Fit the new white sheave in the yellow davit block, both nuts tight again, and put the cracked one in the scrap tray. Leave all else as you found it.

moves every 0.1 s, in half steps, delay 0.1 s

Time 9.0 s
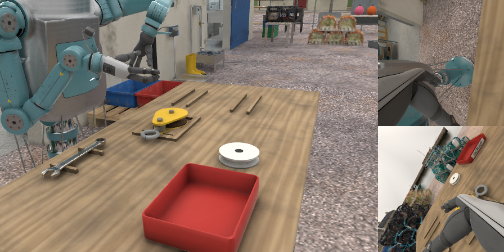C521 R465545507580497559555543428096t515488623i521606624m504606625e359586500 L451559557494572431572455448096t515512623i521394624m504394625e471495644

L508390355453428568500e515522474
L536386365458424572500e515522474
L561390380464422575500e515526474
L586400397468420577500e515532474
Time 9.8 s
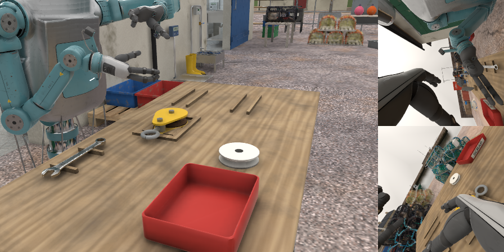C521 R465545507580497559555543428096t515488623i521606624m504606625e360586500 L473518508534543416572545553096t515512623i521394624m504394625e477502632

L609520490503430578500e509534474
L592542504510434578500e508530475
L571556513515440574500e506528476
L549566521520448570500e505528478
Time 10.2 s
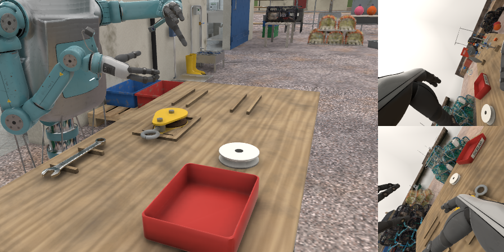C521 R465545507580497559554543428096t515488623i521606624m504606625e359586500 L495522506540567438505566575096t515512623i521394624m504394625e479508627

L529572525521456566500e503526479
L510570528523462562500e503522482
L498562528524468556500e503520482
L488554529523474549500e501518483
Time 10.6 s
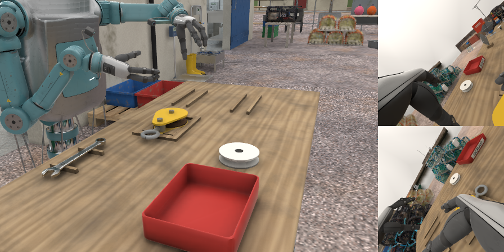C521 R465545507580497559555543428096t515488623i521606624m504606625e359586500 L501537512518590460452544576096t515512623i521394624m504394625e480513623

L481546527520480543500e501514486
L478538524520484536500e501512489
L480530520516488528500e501510489
L483520514512492521500e501506492
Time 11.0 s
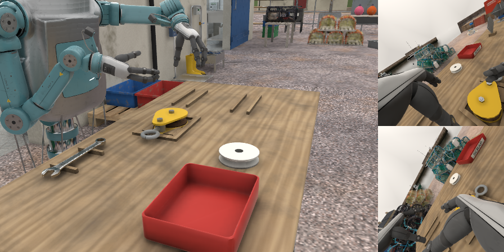C521 R465545507580497559554543428096t515488623i521606624m504606625e359586500 L497548518493597475430513571096t515512623i521394624m504394625e480517620

L486512509507496515500e500504494
L493506504504498507500
hold
hold
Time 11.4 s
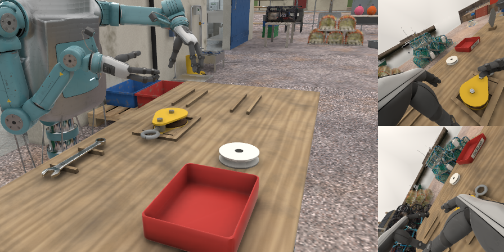C521 R465545507580497559555543428096t515488623i521606624m504606625e359586500 L494551520483597481427500568096t515512623i521394624m504394625e480518619

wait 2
Li499500500m500513500
Li497500500m500539491
Li495500500m501557468
Li495500500m502548453
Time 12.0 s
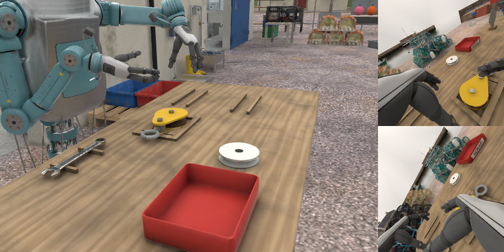C521 R465545507580497559555543428096t515488623i521606624m504606625e359586500 L494551520483597481427500568090t515512623i519394624m504420622e480518619

Lm502525459
hold
Lm500501492
hold
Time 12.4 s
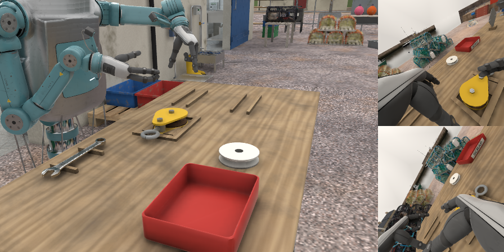C521 R465545507580497559555543428096t515488623i521606624m504606625e359586500 L494551520483597481427500568071t515512623i515395624m506457576e480518619

Lm500500499
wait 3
Ri499500500m500491500
Ri497500500m500470494
Ri495500500m501447474
Ri495500500m502448453
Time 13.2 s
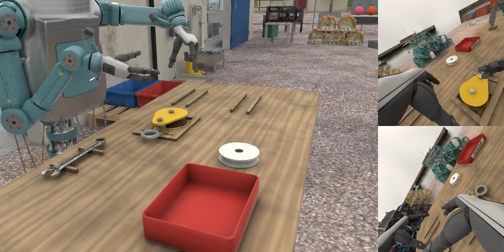C521 R465545507580497559555543428093t515488623i519606624m504587623e359586500 L494551520483597481427500568072t515512623i515395624m506457574e480518619

Rm502468456
Rm501489473
hold
hold
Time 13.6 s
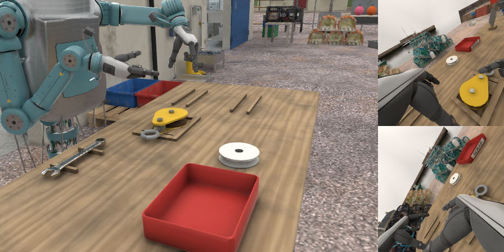C521 R465545507580497559555543428072t515488623i515605624m506544576e359586500 L494551520483597481427500568072t515512623i515395624m506457574e480518619

hold
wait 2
R502504490491494502500t500503501i500491502e503498453 L499506496t500496501i500509502
R503508482483488504500t500509502i500485502e507494403 L496512493t500491502i500515502
R505512472475482505500t500511501i500484497e508484373 L495518488t500489501i500516497
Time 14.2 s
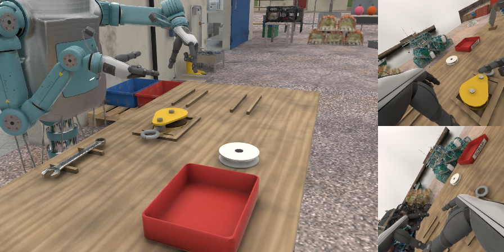C521 R465545506579500562556541428068t515489623i515601625m506543575e360586497 L494552520483597481427500568067t515510624i515399625m506457574e480518619

R507514468471478506500t500511500i500488493e508476379 L494520487t500488500i500512493
R507514465470478507500t500509498i500490486e508468391 L494520487t500490496i500510486
R507514465470478507500t500509493i501489485 L494522487t500490491i501511486
R507514468468478506500t500512486i501490489 L494522487t500487483i501510489
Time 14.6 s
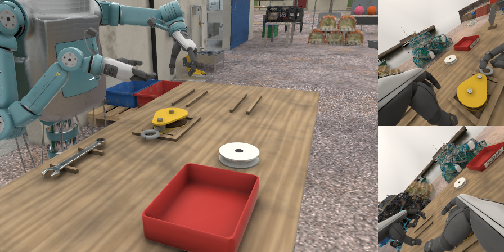C521 R466549500569517571565529430045t515503624i515582615m506543575e361582473 L492556517483597481427500568043t515496623i515418615m506457574e480520616

R507514468468476506500t500511484i501490495 L494522487i501510495
R507514468470476507500t501511488 L494520487t501489490i501509499
R507512468470478507500t501511494i501495500 L496520485t501490496i501505500
R508514469468478506500t501511498i500495500 L496520485t501490499i500504500
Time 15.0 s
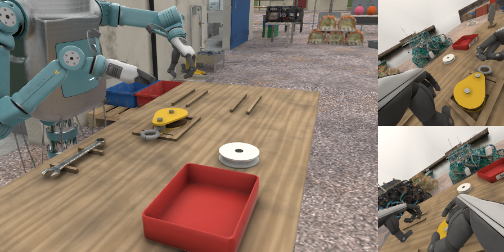C521 R467553494555537575575517437025t516517608i517571608m506543575e363573456 L491560514483597481427500568024t516482607i517430608m506457574e480522614

R508514469468478506500t500504499i500498499 L494522487t500498499i500503499
R508514469470478507500t500506498i501492497m500500497 L494522487t500495498i501510496m500500498
R508514469470478507500t500499500i500499500m500500499 L494520487t500501500i500501500m500499500
R507514471470478507500t501502500 L494520487t501498500m500500501
